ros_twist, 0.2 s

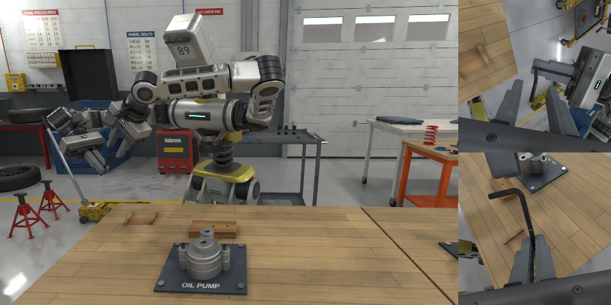R 470 -89 177, 0 77 -64, 100 0 0, 5. L 465 -26 243, 0 -64 -77, 0 -77 64, 31. Base. Camera 911 562 404, -85 -45 -26, -47 88 -1

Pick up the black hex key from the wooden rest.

right_twist: {linear: {x: 0.000, y: 0.000, z: 0.000}, angular: {x: 0.00, y: 0.00, z: 0.00}}
right_gripper: {position: 0.000}
left_twist: {linear: {x: 0.001, y: -0.018, z: -0.018}, angular: {x: 0.00, y: -0.01, z: -0.02}}
left_gripper: {position: 0.026}
cmd_vel: {linear: {x: 0.000, y: 0.000}, angular: {z: 0.00}}
